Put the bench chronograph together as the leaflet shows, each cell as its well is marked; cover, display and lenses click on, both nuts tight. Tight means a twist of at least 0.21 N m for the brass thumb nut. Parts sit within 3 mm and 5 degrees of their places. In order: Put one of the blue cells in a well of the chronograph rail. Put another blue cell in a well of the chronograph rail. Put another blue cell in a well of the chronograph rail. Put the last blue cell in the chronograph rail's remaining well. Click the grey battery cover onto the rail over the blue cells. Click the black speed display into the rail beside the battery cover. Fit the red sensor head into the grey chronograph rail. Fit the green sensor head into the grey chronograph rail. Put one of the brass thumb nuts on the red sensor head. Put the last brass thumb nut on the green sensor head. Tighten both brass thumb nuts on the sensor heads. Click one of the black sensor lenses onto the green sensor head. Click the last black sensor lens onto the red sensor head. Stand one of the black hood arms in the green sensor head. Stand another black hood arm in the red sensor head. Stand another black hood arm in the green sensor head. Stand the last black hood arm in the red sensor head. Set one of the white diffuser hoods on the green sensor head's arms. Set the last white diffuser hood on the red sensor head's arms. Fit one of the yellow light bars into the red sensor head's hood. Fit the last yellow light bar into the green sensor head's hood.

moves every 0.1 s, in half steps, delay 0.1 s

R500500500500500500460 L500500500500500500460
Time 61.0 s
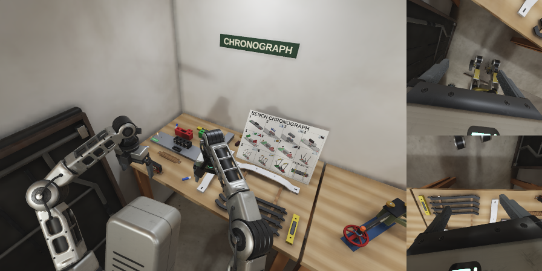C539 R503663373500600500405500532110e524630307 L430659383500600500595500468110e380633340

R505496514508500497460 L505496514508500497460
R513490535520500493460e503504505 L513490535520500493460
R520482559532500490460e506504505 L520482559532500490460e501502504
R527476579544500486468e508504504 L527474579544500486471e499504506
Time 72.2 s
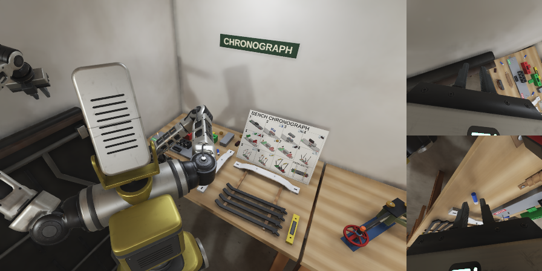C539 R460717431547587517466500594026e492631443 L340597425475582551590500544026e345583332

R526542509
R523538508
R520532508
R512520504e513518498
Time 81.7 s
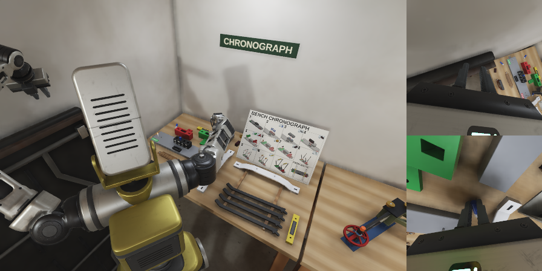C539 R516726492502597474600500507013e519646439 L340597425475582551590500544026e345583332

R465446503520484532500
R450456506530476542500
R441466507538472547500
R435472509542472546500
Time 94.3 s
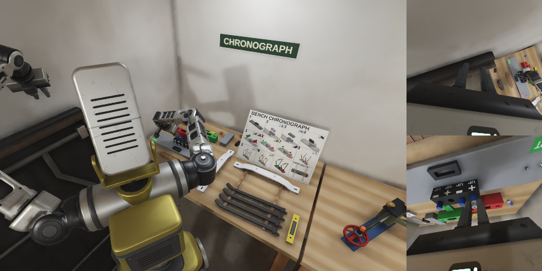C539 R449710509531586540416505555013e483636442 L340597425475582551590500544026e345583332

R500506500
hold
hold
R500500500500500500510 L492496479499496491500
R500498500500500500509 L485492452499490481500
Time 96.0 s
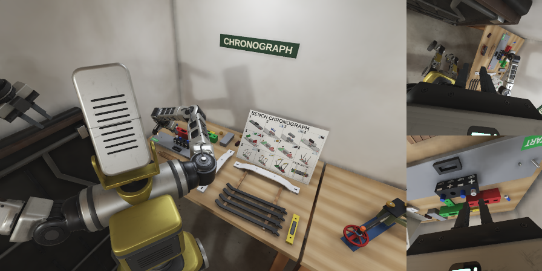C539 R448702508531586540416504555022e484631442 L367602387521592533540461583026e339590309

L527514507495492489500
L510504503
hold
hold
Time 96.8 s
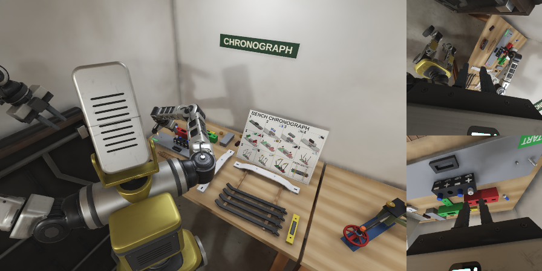C539 R447701511531586541416504555022e483631445 L373605391527591531531462587026e338589313

B552500500
B555500500
B553500500
B545500500
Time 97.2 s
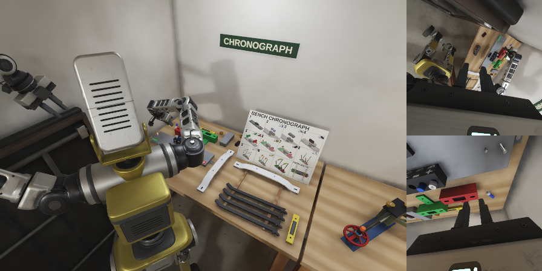C539 R437702532531586540416504555022e474631464 L362606412527591530531462587026e329589331

B532500500
B516500500
hold
hold
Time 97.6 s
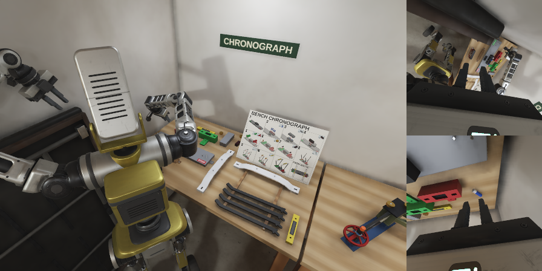C539 R431702543531586540416505555022e467631477 L357606423527591530531462587026e322589345

hold
hold
hold
hold
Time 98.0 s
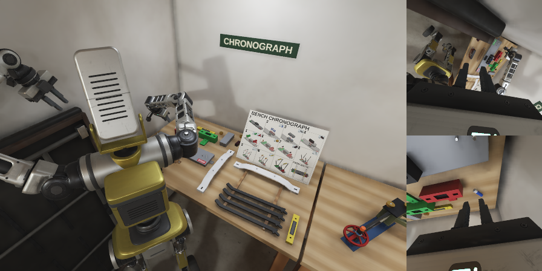C539 R432702542531586540416505555022e468631476 L357606422527591530531462587026e323589344

R504500502500496500504
R516506513500482503500
R530516525498464504500
R539534531499448506500
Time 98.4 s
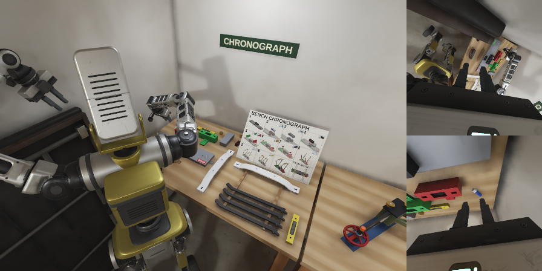C539 R434703544526587543412504546026e470631477 L357606422527591530531462587026e323589345

R535548529499442506500
R525550521501448504500
R516542516503460505500
R507524507504476502500
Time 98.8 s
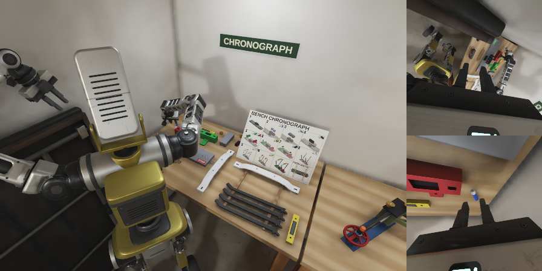C539 R441712549505587549400501509026e485634477 L357606422527591530531462587026e323589345

hold
R500500500
hold
hold
hold
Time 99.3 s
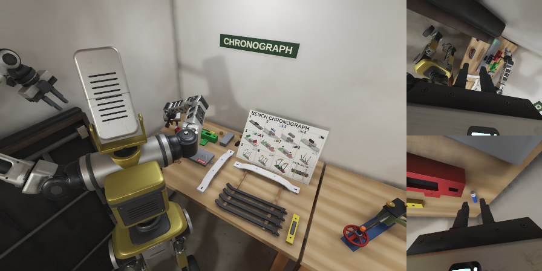C539 R441714550501586550400500502026e488636477 L357606422527591530531462587026e323589345

R501516509
R501532519
R501542522
R501542522
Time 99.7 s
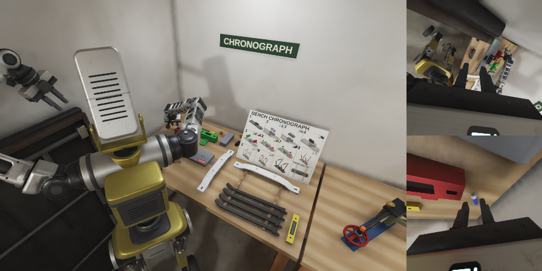C539 R442719553501586550400500502026e486638477 L357606422527591530531462587026e323589345

R502538520
R503532518
R501518512
R501506504500500500483
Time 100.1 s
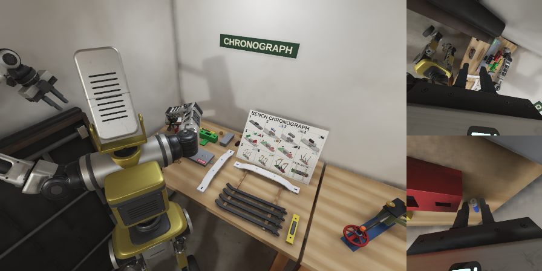C539 R442727557501586550400500502026e480646477 L357606422527591530531462587026e323589345

hold
hold
hold
R500500500500500500496
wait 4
R500472500
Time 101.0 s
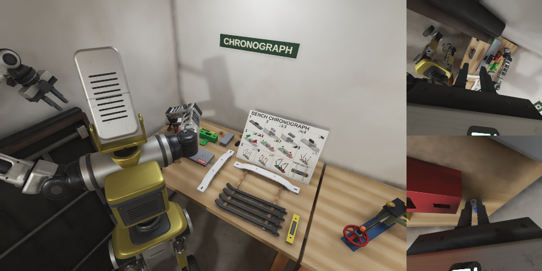C539 R442727557501586550400500502013e479647477 L357606422527591530531462587026e323589345

R497442500497500502500
R490426493483504514500
R478426483470510531500
R472426478463518544500
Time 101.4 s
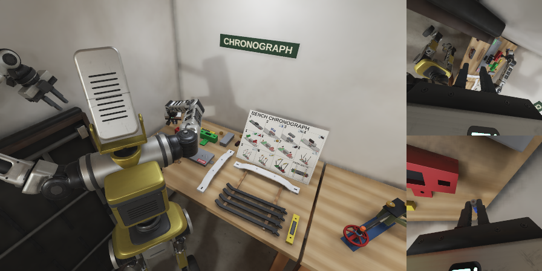C539 R440715556495590543400493505013e483641477 L357606422527591530531462587026e323589345

R469430470459524549500
R473436463462532549500
R480444458463538548500
R488452452466540549500
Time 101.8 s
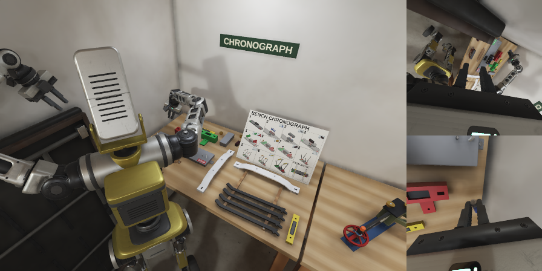C539 R434700549468593521413463531013e488638477 L357606422527591530531462587026e323589345

R495462445469542546500e587494477
R506472439472544547500e602498467
R516478440473546549500
R530484439473546549500
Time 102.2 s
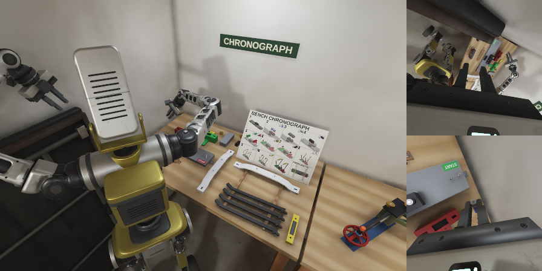C539 R434692537442580516445448565013e506637472 L357606422527591530531462587026e322588344

R541486441474544550500
R557490442476542552500
R569492448476540552500
R572496456478536548500
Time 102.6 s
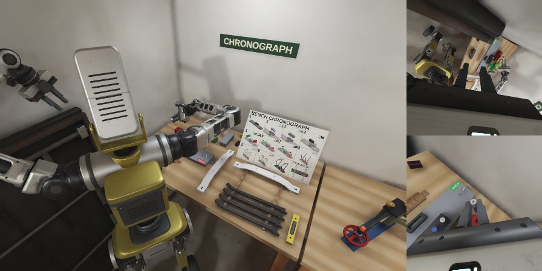C539 R445689524422558525491450586013e529641458 L357606422527591530531462587026e322588345

R572498463480530541500
R570502465476530539500
R570512453466534539500
R554528442458538530500
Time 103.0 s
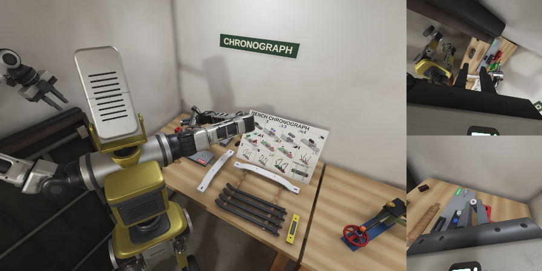C539 R460689515415537538527469591013e542640441 L357606422527591530531462587026e322588345

R515546435453538509500
R484556440457532494500
R479550461473522490500
R486536480487512492500
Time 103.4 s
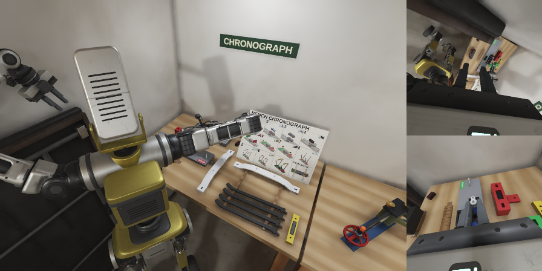C539 R463699502424546546552499586013e546635432 L357606422527591530531462587026e322588345

R494520492
R499506498499500498500
hold
hold
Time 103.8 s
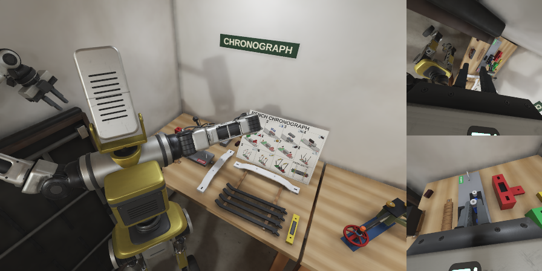C539 R462703501427550547554500584013e546636434 L357606422527591530531462587026e323588345

hold
R503504500
R504508502500500503500
R502508503
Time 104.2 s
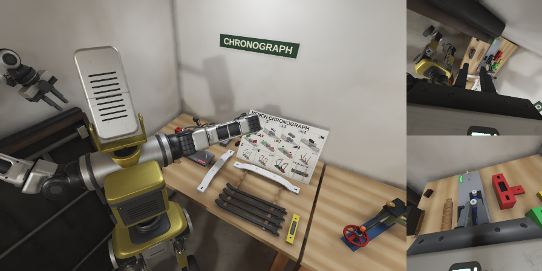C539 R462704501427550547554500584013e546636434 L357606422527591530531462587026e323588345

R500506503
R498506501
R500508500
R500516500
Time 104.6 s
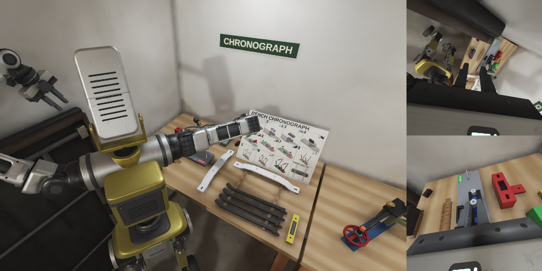C539 R462705501427549547554501584013e546637434 L357606422527591530531462587026e322588345

R500526500
R500530500
R500530500
R500518500
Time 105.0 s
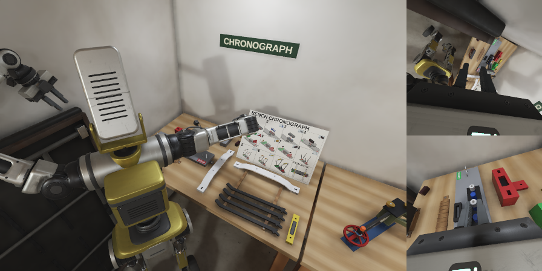C539 R462711501427549547554501584013e545639436 L357606422527591530531462587026e322588345

hold
hold
hold
R502504499499500498510
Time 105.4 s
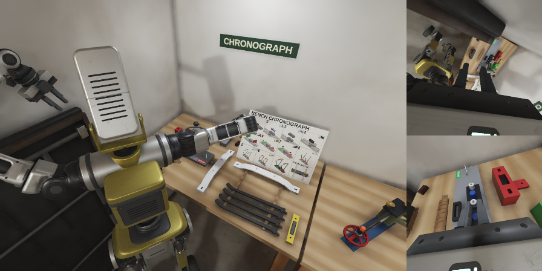C539 R462712501427549547554501584013e544640437 L357606422527591530531462587026e322588344

R502504499499500498509
hold
hold
R503486498
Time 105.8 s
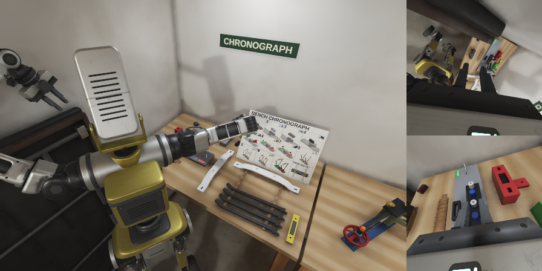C539 R462712501427550547554501584022e544640437 L357606422527591530531462587026e322588345

R508466494
R518458494497504500500
R532472500488514496500
R541484505484520494500
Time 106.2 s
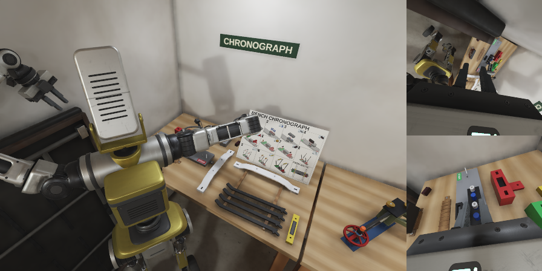C539 R465706500428551548556502583022e546637433 L357606422527591530531462587026e322588345

R546490509481524494540
R550496511478530493540
R556504514477534492528
R562508515477538492500
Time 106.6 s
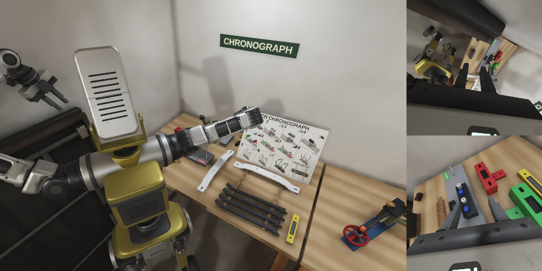C539 R476704502441562552572510569062e546626432 L357606422527591530531462587026e323588345

R575510515476548490500
R588512516473558490500e463430524
R593514517475564489500e458436530
R593514517479566488500e457450533
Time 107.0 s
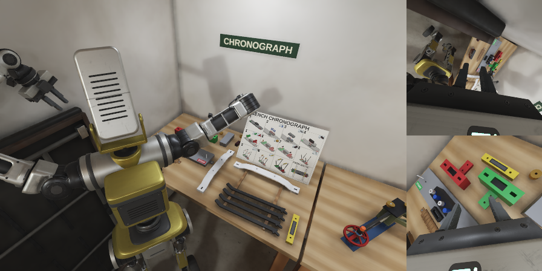C539 R493706506467576557593514534065e540613435 L357606422527591530531462587026e323589345

R595516516484568487500
R596518515487568489500
R596520515492568489500
R592520515498566487500
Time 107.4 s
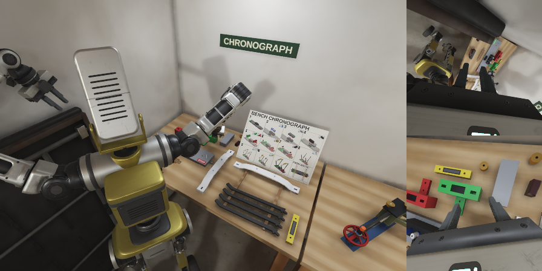C539 R514710509503584555598508483065e532605442 L357606422527591530531462587026e323589345

R579520510501558487500
R562516508503546490500
R535508504501526494500
hold
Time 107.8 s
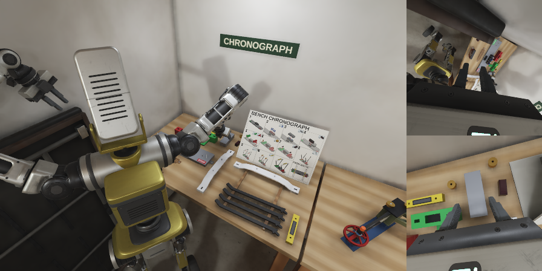C539 R529714512530582549584501446065e530609448 L357606422527591530531462587026e323589345

R500500500
R500500500
R501502502
R504514509
R508530519
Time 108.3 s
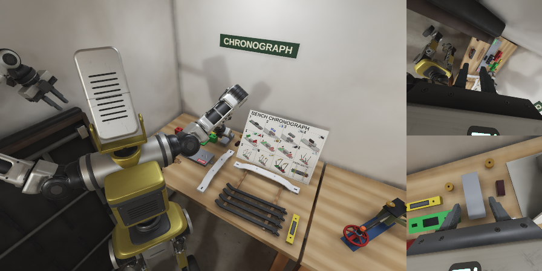C539 R530714512531582548584500445065e530610448 L357606422527591530531462587026e323589345

R513538522500498500500
R513538522
R512536521
R511530519
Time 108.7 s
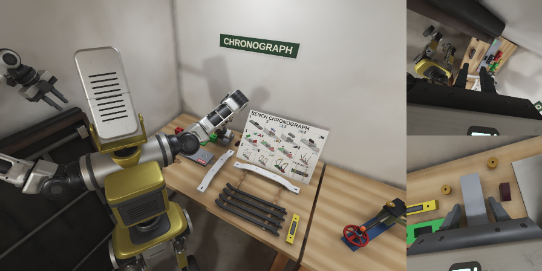C539 R532721516531582548584500446065e532618451 L357606422527591530531462587026e323589345

R505518511
R502506503502500499460
R500500500502500499460
R500498500500500500460
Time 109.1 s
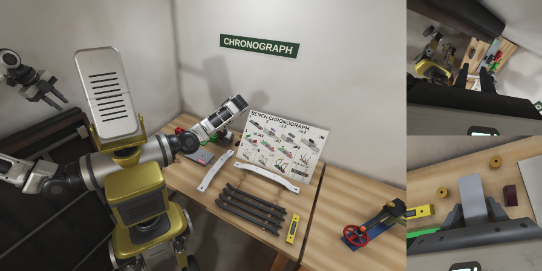C539 R534726519531582548584500446047e533623452 L357606422527591530531462587026e323589345

R498500501500500500490
R498500501500500500490
R500500500500500500490
hold
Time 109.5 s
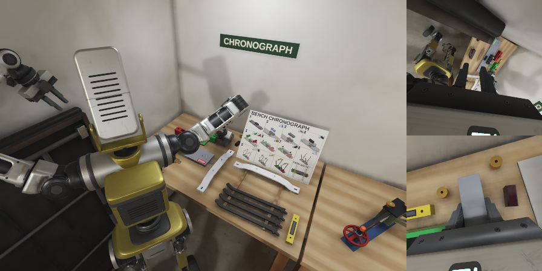C539 R533726519531582548584500446046e533623452 L357606422527591530531462587026e323589345

hold
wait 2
R500470500
R494440499501496502500
R479418495507482503500e490420475
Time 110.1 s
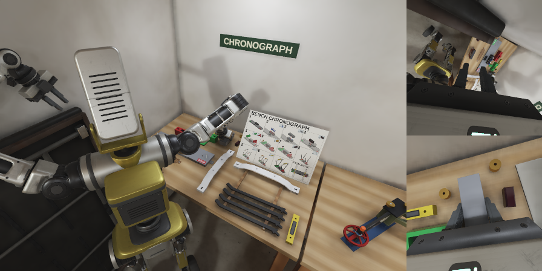C539 R533721519531582549584500446046e532621451 L357606423527591530531462587026e323589345

R460410489514466502500e500422456
R427412488519450506500
R399422489520438508500
R382436486516434508500
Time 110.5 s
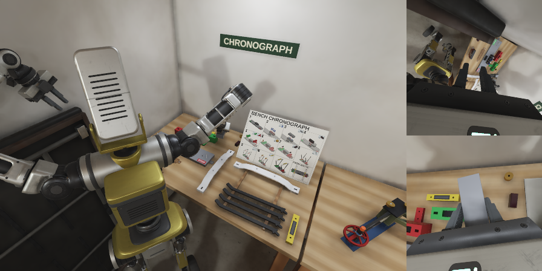C539 R521703517511576564596508474046e533605442 L357606422527591530531462587026e323589345

R376450481512434506500
R371464471507432503500
R370478465503432500500
R371494460498430497500
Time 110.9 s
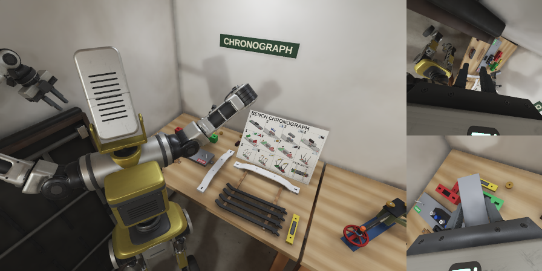C539 R494693511475571566596511524046e536602434 L357606422527591530531462587026e323589345

R377510458494430492500
R387528465494432485500
R399544476496434481500
R421554492496446481500
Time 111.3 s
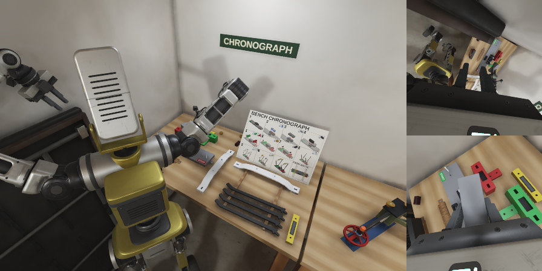C539 R468696503453577544572505569046e529600443 L357606422527591530531462587026e323589345

R445556509498464484500
R471554511501482492500
R492546506500494497500
R500526503
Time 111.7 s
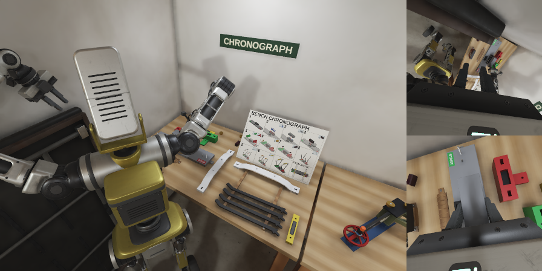C539 R458708504452582531554500584046e517604457 L357606422527591530531462587026e323589345

R501508502
hold
hold
R502502503496500508500
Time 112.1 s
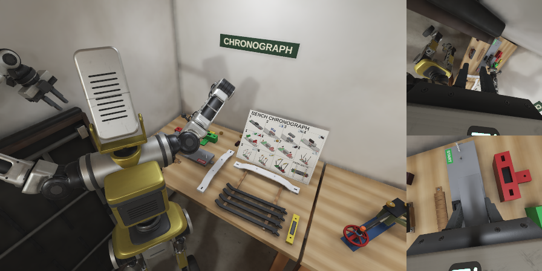C539 R458710504452582531554500584046e517607459 L357606422527591530531462587026e323589345

R503504505490500514500
R504506502
R500506500
R494506499
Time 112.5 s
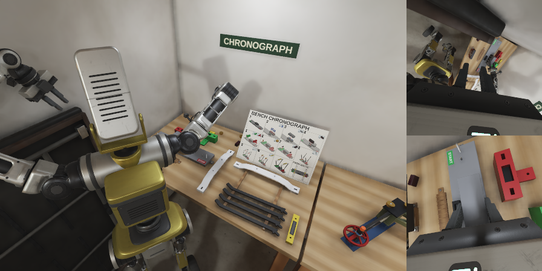C539 R459711504446580527554507584046e521611458 L358606422527591530531462587026e323589345

R494504499
R497504500504500495500
R499506498507500490500
R499510498507500493500
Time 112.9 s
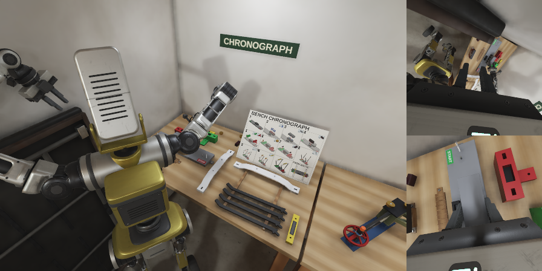C539 R458712504449581529554504584046e520611459 L357606422527591530531462587026e323589345

R500510500504500495500
R501506502
hold
hold
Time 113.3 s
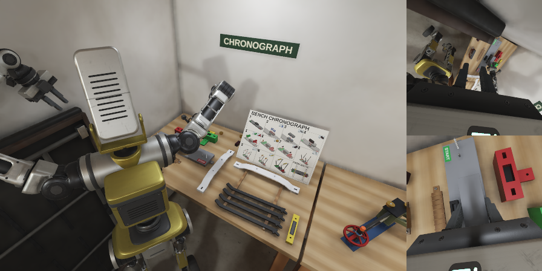C539 R458713504452582531554500584046e517610460 L357606422527591530531462587026e323588345

hold
R498512501
R497520502
R493526505
R493532507
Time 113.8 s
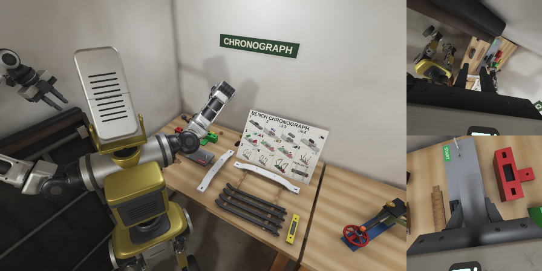C539 R458714504452582531554500584046e517611460 L358606422527591531531462587026e323588345

hold
R495530506
R498520504
R500506500
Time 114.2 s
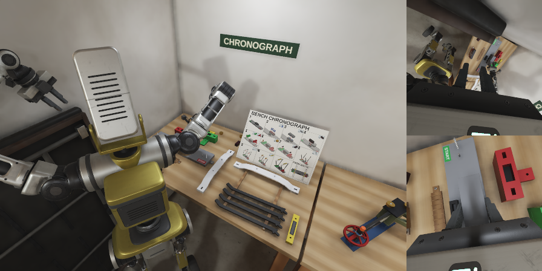C539 R458714504451582532554500584046e517611461 L358606421527591531531461587026e323589345

R500502500
R498498501
hold
hold
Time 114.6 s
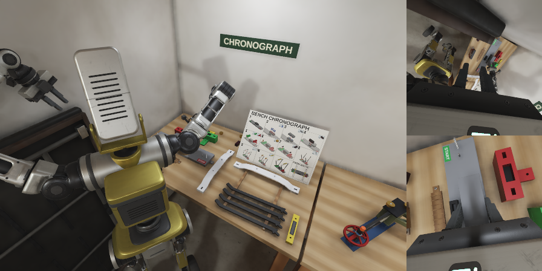C539 R458714504452582532554500584046e518611460 L357606422527591530531462587026e323589345

R498498501500500500510
R500498500500500500509
R500498500
hold
R500496500
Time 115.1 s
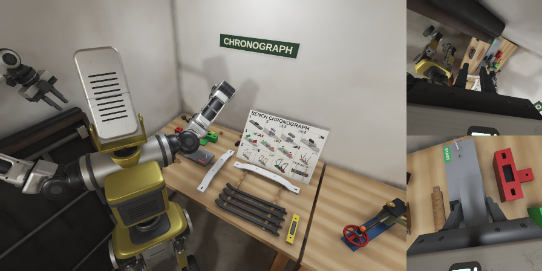C539 R458713504451581532554499584055e518610460 L357606422527591530531462587026e323588345

R503474498
R510450497501500502500
R519438506517502510500
R526438516532504517483
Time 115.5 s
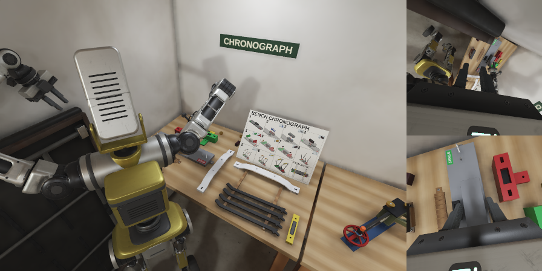C539 R459708504451581532554499584055e518606457 L357606422527591530531462587026e323588345

R526458516526506519500
R520480515513506515500
R517490517508506514500
R519490516508508514500
